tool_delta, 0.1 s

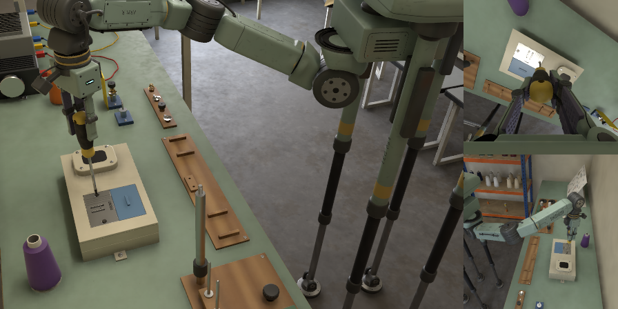R -275 584 828, 0 100 0, -77 0 64, 31. Base. Camera 1626, 2 61 79, 100 -4 0

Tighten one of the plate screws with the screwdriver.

R499498500500500555491 B500500500
